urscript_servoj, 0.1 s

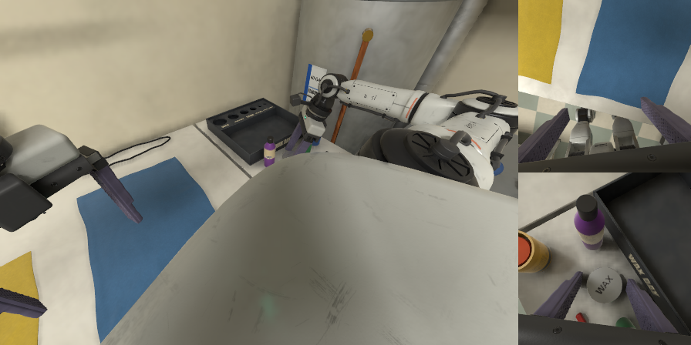R joints 104 122 -108 99 -83 73 -51, 256 -601 16, 30 15 -94, 45 -89 0, 79. L joints 111 3 -88 90 -69 92 -92, 367 -64 201, 0 0 -100, 0 -100 0, 128. Torso joints 364. Base. Head -63 45. Camera 107 -72 475, 32 -62 -71, -89 -46 0
servoj([1.8177, 2.1323, -1.8826, 1.7354, -1.4500, 1.2678, -0.8846]) # right
rq_move(98) # right
servoj([1.9368, 0.0444, -1.5419, 1.5720, -1.2046, 1.6129, -1.5988]) # left
rq_move(0) # left
set_torso([0.364])
set_base([0.000, 0.000, 0.0000])
set_head([-1.0926, 0.7922])

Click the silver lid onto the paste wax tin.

servoj([1.8175, 2.1324, -1.8830, 1.7355, -1.4501, 1.2662, -0.8854]) # right
rq_move(178) # right
set_base([0.000, 0.000, -0.0002])
